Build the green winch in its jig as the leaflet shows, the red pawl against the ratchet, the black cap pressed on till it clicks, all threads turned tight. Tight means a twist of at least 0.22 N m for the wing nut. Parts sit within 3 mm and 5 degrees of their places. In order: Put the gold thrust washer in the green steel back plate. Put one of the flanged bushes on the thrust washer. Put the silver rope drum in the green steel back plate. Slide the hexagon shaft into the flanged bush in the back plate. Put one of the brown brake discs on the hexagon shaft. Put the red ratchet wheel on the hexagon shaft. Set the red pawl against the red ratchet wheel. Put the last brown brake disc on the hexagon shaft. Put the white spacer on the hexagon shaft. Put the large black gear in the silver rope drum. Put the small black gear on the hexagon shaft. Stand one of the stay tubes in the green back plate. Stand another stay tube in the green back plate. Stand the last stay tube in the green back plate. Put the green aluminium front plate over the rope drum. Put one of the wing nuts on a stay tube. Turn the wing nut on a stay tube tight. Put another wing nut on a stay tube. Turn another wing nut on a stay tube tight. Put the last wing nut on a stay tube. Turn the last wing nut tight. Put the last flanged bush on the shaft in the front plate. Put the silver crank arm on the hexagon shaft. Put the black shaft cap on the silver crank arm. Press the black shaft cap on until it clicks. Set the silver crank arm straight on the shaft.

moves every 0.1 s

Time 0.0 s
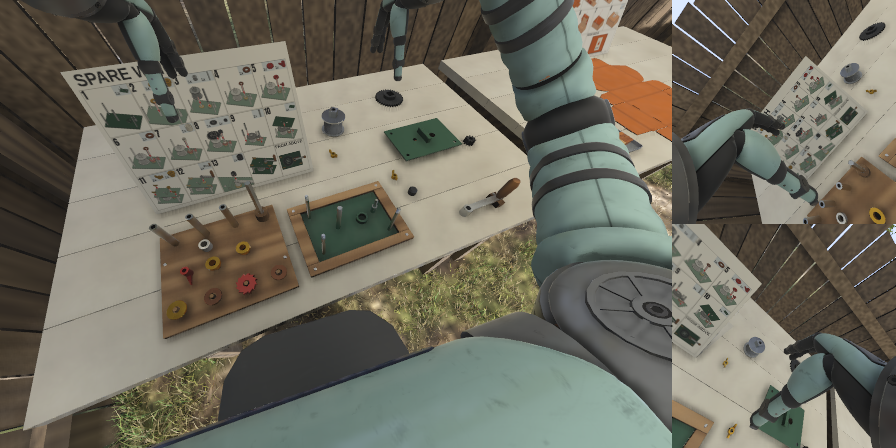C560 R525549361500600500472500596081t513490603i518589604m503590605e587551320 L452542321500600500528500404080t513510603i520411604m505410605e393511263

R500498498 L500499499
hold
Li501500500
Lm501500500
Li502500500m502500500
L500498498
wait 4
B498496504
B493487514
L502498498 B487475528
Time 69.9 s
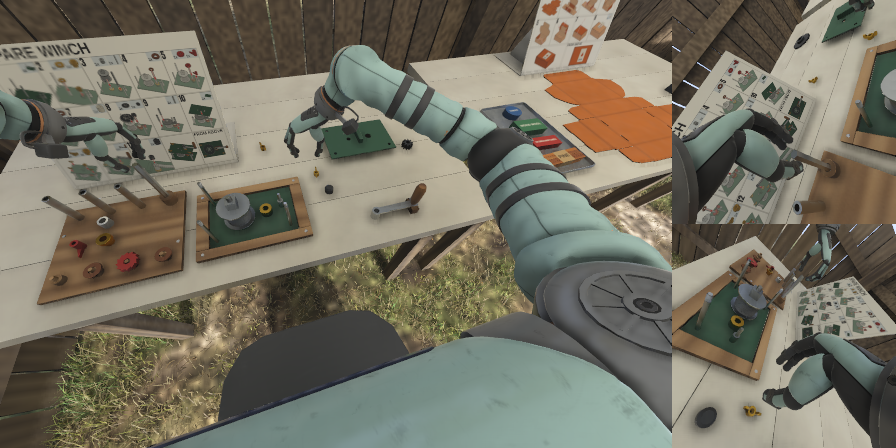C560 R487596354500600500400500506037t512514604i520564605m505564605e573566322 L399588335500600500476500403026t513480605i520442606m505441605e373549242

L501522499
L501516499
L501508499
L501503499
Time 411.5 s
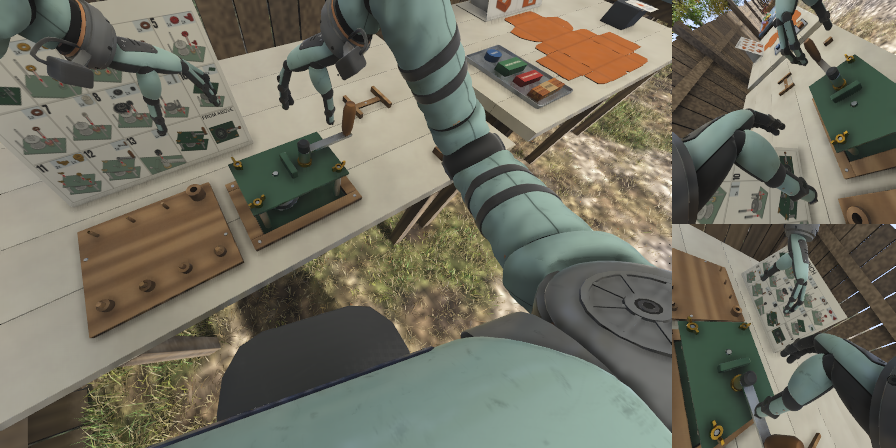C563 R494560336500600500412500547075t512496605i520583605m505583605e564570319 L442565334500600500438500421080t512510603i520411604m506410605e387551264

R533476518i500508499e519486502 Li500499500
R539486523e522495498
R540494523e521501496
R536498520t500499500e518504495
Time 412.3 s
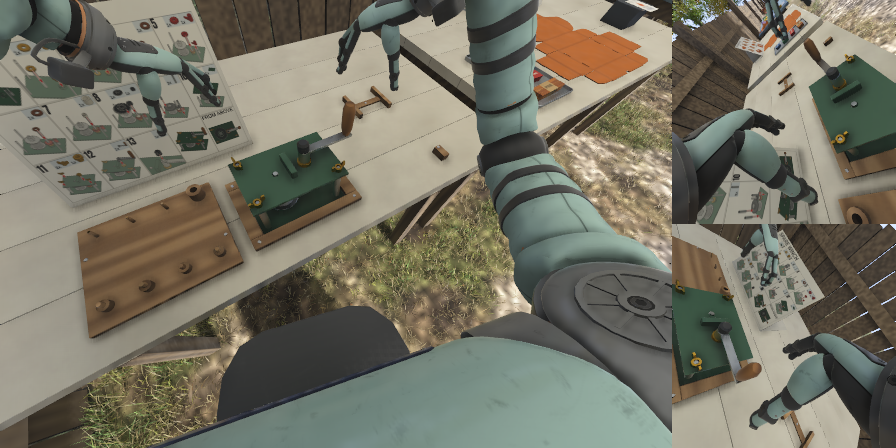C563 R517556351500600500412500547081t513489603i520589604m505589605e578567317 L442565334500600500438500421080t512510603i520411604m506410605e387552264

hold
hold
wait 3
R499499498 L501498498
hold
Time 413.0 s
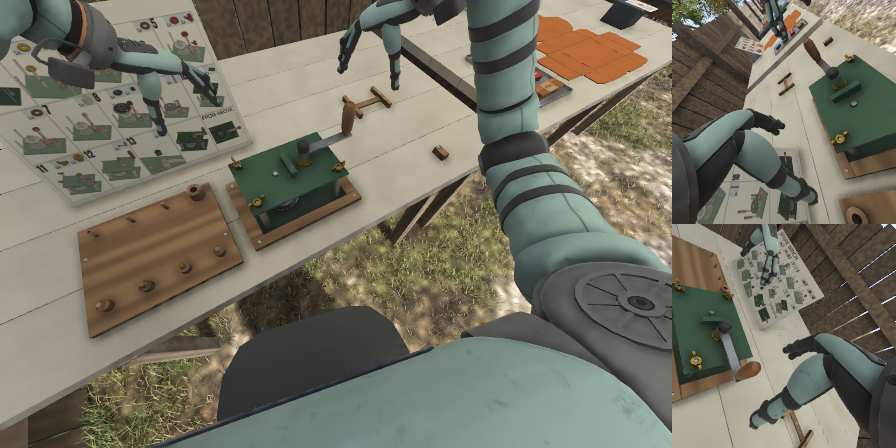C563 R518556351500600500412500547081t513490603i520589604m505589605e579567317 L442565334500600500438500421080t512510603i520411604m506410605e387551264

L501499499
R500498499
hold
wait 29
R494506496t500509501i500496501m500496500
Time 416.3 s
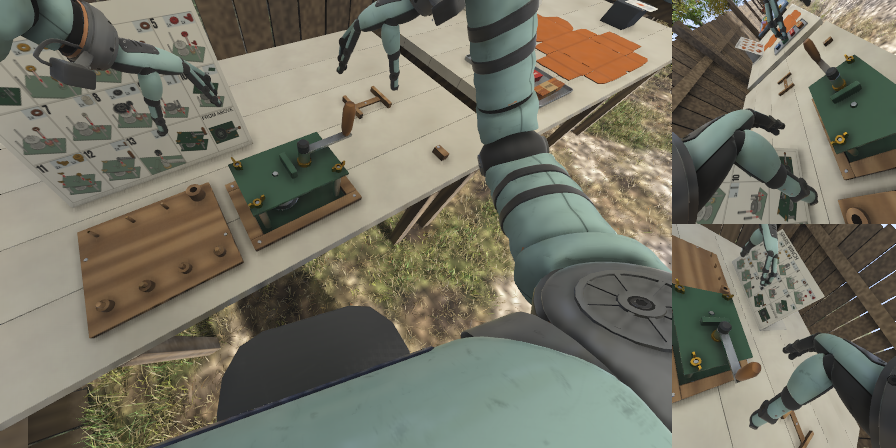C563 R517555351500600500412500547081t513490603i520589604m505589605e578567318 L443565334500600500438500421080t512510603i520411604m506410605e387552264

R488513494t500514501i500490501m500490500
R487515494t500515501i500487501m500488500
R489514495t500512500i500489500m500488500
R493513496t500512500i500490500m500488500
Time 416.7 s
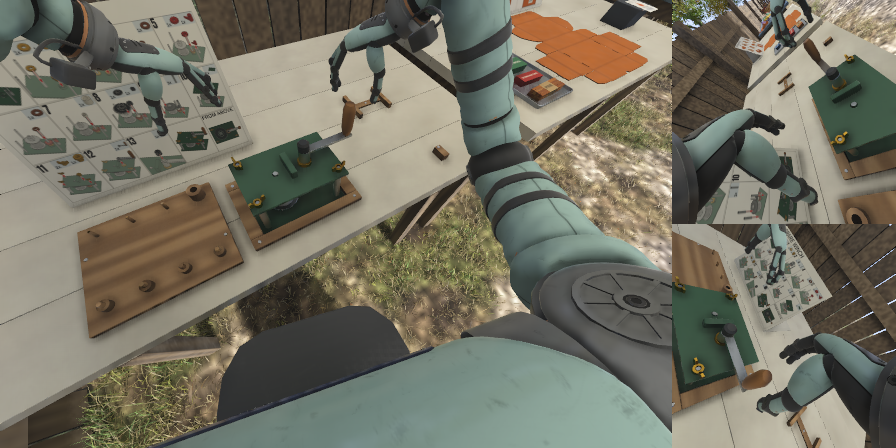C563 R512562349500600500412500547058t513505605i520575606m505577605e576573316 L443565334500600500438500421080t512510603i520411604m506410605e387552264

R496512497t500506500i500490500m500488500e492515496
R499511498i500495500m500497500e493515496
R500510498t500515498i499496499m500495499e495513495
R500509499t500501500i500497500m500498500
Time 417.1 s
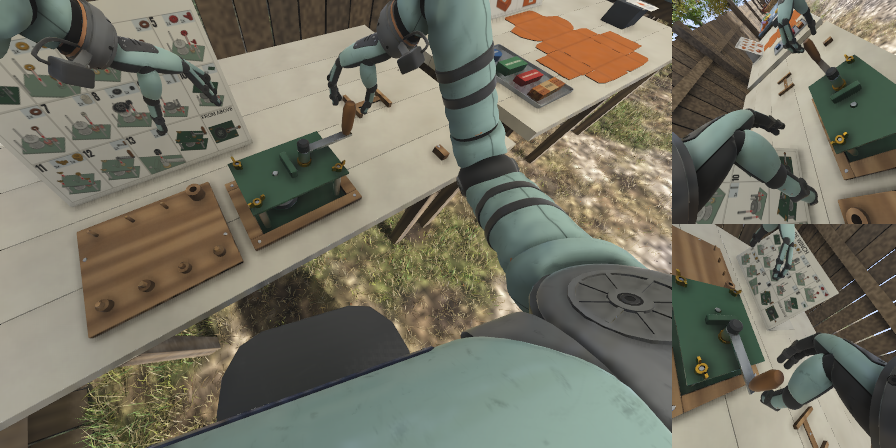C563 R511568348500600500412500547041t513514604i520567606m505568605e574578314 L443565334500600500438500421080t512510603i520411604m506410605e387551264

R500508499t500508499i500494499m500494499
R501505499t502523493i499484497m500485496
Rt500497500i501500500m500499500
R500499499i500505501
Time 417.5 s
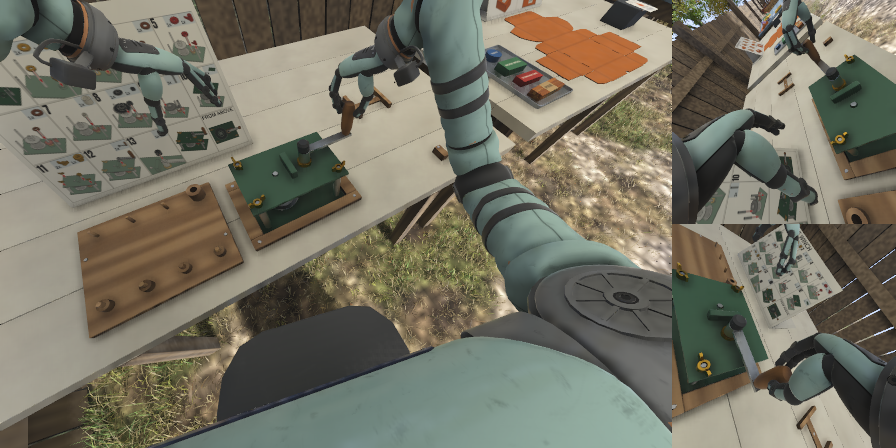C563 R511571348500600500412500547021t513525603i520558604m505559604e573581313 L443565334500600500438500421080t512510603i520411604m506410605e387552264

Rt499487502i500507501m500506502
Rt499494501i500503500m500503501
Rt500498500m500501500
Rt500501500i500499500
Rt500507500i500495500m500495500
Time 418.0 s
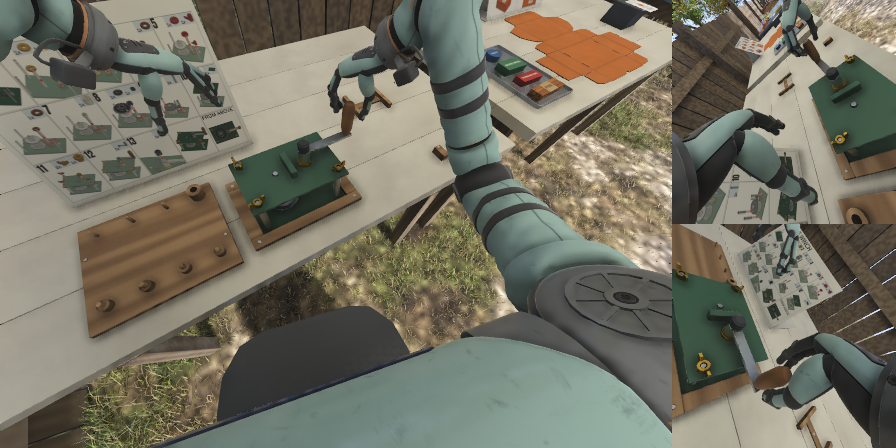C563 R511571348500600500412500547037t513514604i520564605m505564605e573581313 L443565334500600500438500421080t512510603i520411604m506410605e387552264

Rt500506500
Rt500505500i500495500m500495500
Rt500504500i500495500m500495500
Rt500504500i500495500m500495500
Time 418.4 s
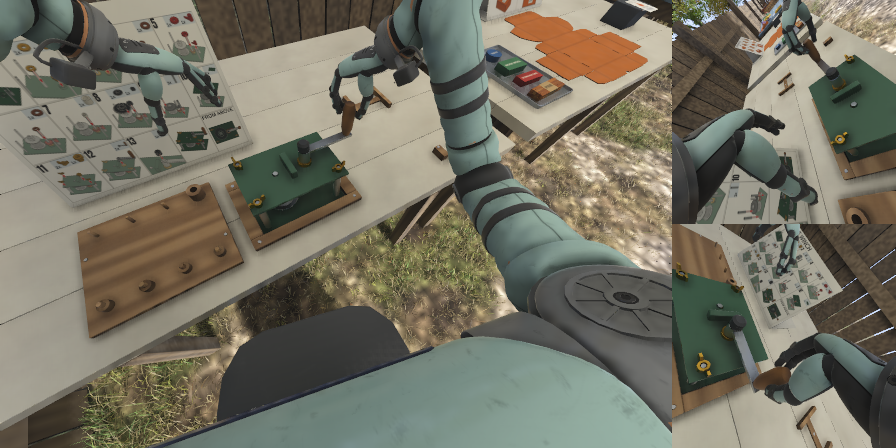C563 R511571348500600500412500547024t513521605i520557605m505558605e573581313 L443565334500600500438500421080t512510603i520411604m506410605e387552264

Rt500504500i500495500m500495500
Rt500502500i500495500m500497500
Rt500503499i500499499m500499499
Rt501508498i499498499m500497498
Rt501510497i499497499m500496498
hold
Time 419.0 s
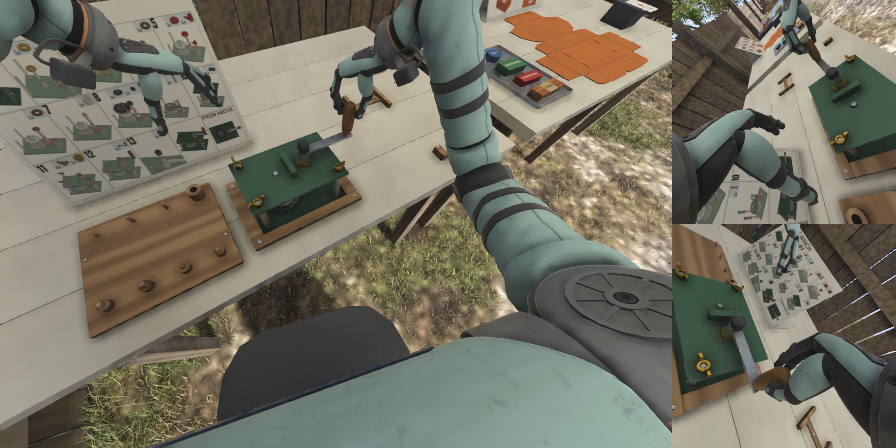C563 R511571348500600500412500547020t513523604i520555605m505556605e573581313 L443565334500600500438500421080t512510603i520411604m506410605e387552264

Ri499495499m500495499
Rt500509498
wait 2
Rt501510498
hold
R501498498500501500500m499494498
R502498497500502500500
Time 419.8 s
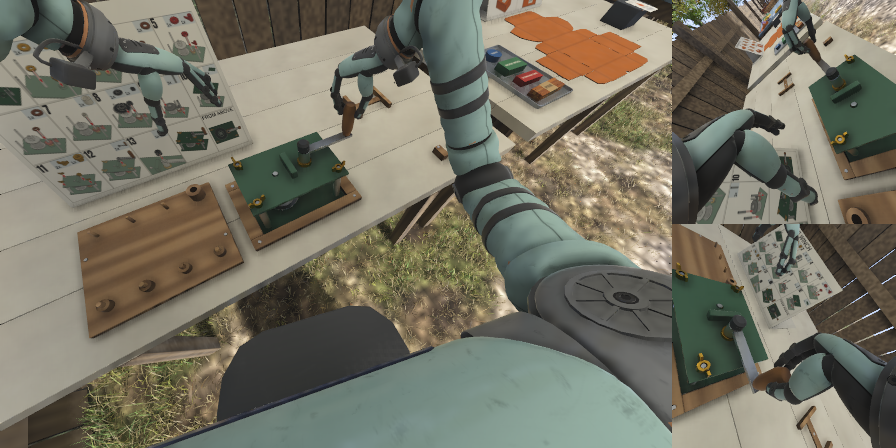C563 R511571348500600500412500548020t513523604i520555605m505556605e573581313 L443565334500600500438500421080t512510603i520411604m506410605e387552264

R502498496500503500500
R502498496500504500500
R502499497500503500500
hold
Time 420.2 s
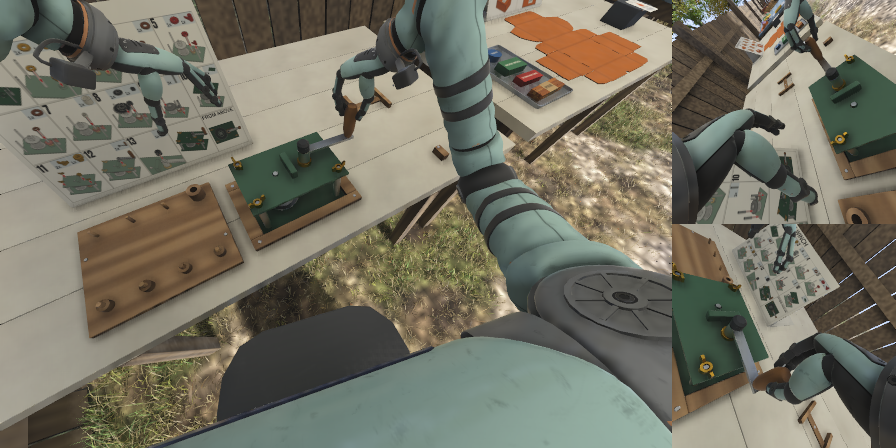C563 R512571347500600500414500552020t513523604i520555605m505556605e575581313 L443565334500600500438500421080t512510603i520411604m506410605e387552264

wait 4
R501498499
hold
hold
Rt500509498m500495498
Rt500505499i500498499m500498499
Rt500499500i500501500m500501500
hold
Rt500498500i500501500m500501500
Rt500498500i500502500m500502500
Rt500497500i500503500m500503500
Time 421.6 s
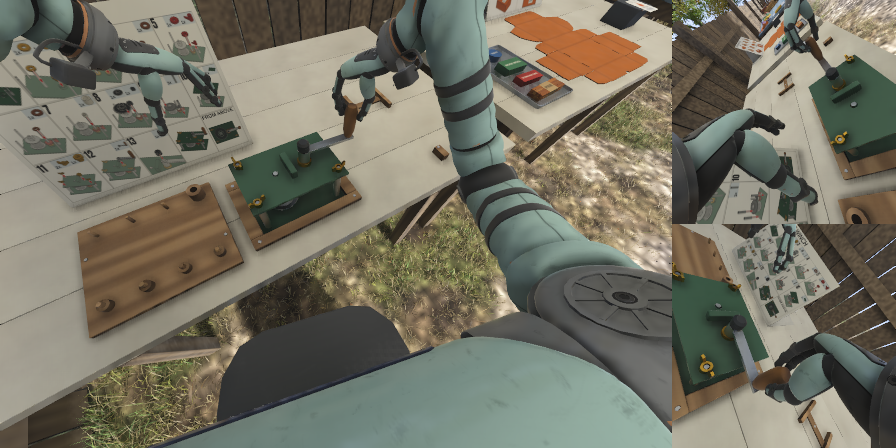C563 R512571347500600500414500552024t513521605i520557605m505558606e575581313 L443565334500600500438500421080t512510603i520411604m506410605e387552264

Rt500492500i500509500m500508500
Rt500487500i500513500m500513500
Rt500483500i500516500m500516500
Rt500482500i500517500m500517500
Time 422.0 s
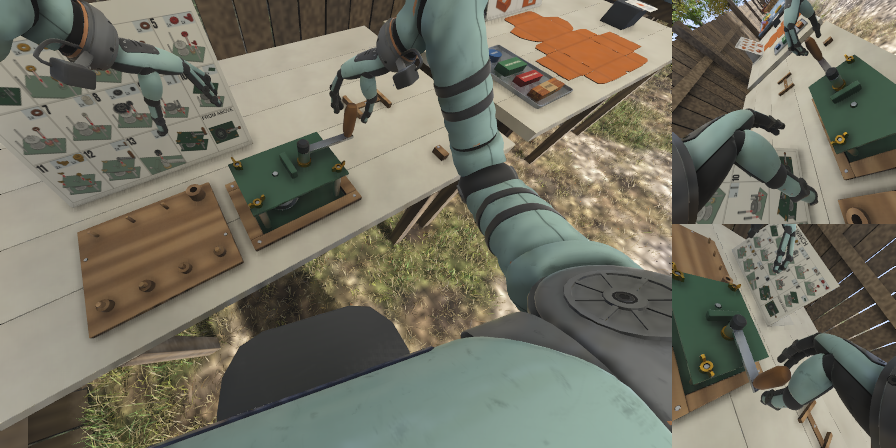C563 R512571347500600500414500552049t513509605i520571606m505571606e575581313 L443565334500600500438500421080t512510603i520411604m506410605e387552264

Rt500483499i500513500m500516499
Ri500510499
hold
hold
